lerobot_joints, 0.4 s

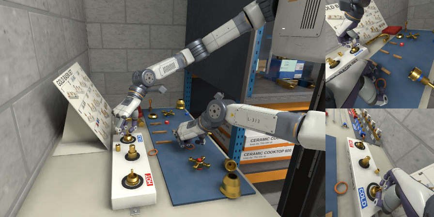R joints 51 26 -68 62 72 -35 -20, 660 -100 60, 7 8 -99, 70 71 10, 9, tips 17 30 106, 18 64 108, 7 43 73, -10 39 64, -22 40 58. L joints 33 24 -75 94 28 -41 49, 430 -66 23, -19 -32 -93, -87 50 0, 24, tips 17 -20 107, 17 -74 108, 7 -43 74, -10 -40 66, -22 -39 60. Torso joints 899. Base. Camera 680 586 416, -20 -92 -35, -98 21 2
{"right_j1.pos": 51.0, "right_j2.pos": 25.8, "right_j3.pos": -68.3, "right_j4.pos": 62.4, "right_j5.pos": 71.9, "right_j6.pos": -35.2, "right_j7.pos": -19.8, "right_grip.pos": 9, "right_thumb_x.pos": 17.4, "right_thumb_y.pos": 30.0, "right_thumb_z.pos": 106.3, "right_index_x.pos": 17.7, "right_index_y.pos": 64.0, "right_index_z.pos": 107.9, "right_middle_x.pos": 6.5, "right_middle_y.pos": 43.4, "right_middle_z.pos": 73.3, "right_ring_x.pos": -9.6, "right_ring_y.pos": 39.3, "right_ring_z.pos": 63.8, "right_little_x.pos": -21.8, "right_little_y.pos": 40.1, "right_little_z.pos": 57.9, "left_j1.pos": 32.8, "left_j2.pos": 24.0, "left_j3.pos": -74.7, "left_j4.pos": 94.3, "left_j5.pos": 28.0, "left_j6.pos": -41.5, "left_j7.pos": 49.1, "left_grip.pos": 25, "left_thumb_x.pos": 16.7, "left_thumb_y.pos": -20.1, "left_thumb_z.pos": 106.7, "left_index_x.pos": 16.7, "left_index_y.pos": -73.9, "left_index_z.pos": 107.9, "left_middle_x.pos": 6.6, "left_middle_y.pos": -43.4, "left_middle_z.pos": 74.3, "left_ring_x.pos": -9.6, "left_ring_y.pos": -40.3, "left_ring_z.pos": 65.8, "left_little_x.pos": -21.6, "left_little_y.pos": -38.9, "left_little_z.pos": 59.9, "t1.pos": 899.4, "forward.pos": 0.0, "left.pos": 0.0, "turn_left.pos": 0.0}

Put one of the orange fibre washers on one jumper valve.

{"right_j1.pos": 51.3, "right_j2.pos": 26.2, "right_j3.pos": -68.4, "right_j4.pos": 63.6, "right_j5.pos": 70.3, "right_j6.pos": -35.5, "right_j7.pos": -17.2, "right_grip.pos": 9, "right_thumb_x.pos": 17.4, "right_thumb_y.pos": 29.9, "right_thumb_z.pos": 106.2, "right_index_x.pos": 17.8, "right_index_y.pos": 64.3, "right_index_z.pos": 107.6, "right_middle_x.pos": 6.5, "right_middle_y.pos": 43.5, "right_middle_z.pos": 73.6, "right_ring_x.pos": -9.5, "right_ring_y.pos": 39.6, "right_ring_z.pos": 65.2, "right_little_x.pos": -21.3, "right_little_y.pos": 39.6, "right_little_z.pos": 58.9, "left_j1.pos": 32.8, "left_j2.pos": 25.2, "left_j3.pos": -74.6, "left_j4.pos": 95.6, "left_j5.pos": 28.4, "left_j6.pos": -41.7, "left_j7.pos": 49.0, "left_grip.pos": 25, "left_thumb_x.pos": 16.3, "left_thumb_y.pos": -20.0, "left_thumb_z.pos": 106.6, "left_index_x.pos": 16.8, "left_index_y.pos": -74.0, "left_index_z.pos": 107.8, "left_middle_x.pos": 6.6, "left_middle_y.pos": -43.7, "left_middle_z.pos": 73.8, "left_ring_x.pos": -9.6, "left_ring_y.pos": -41.0, "left_ring_z.pos": 65.1, "left_little_x.pos": -21.4, "left_little_y.pos": -38.8, "left_little_z.pos": 59.9, "t1.pos": 899.5, "forward.pos": 0.1, "left.pos": 0.0, "turn_left.pos": 0.0}
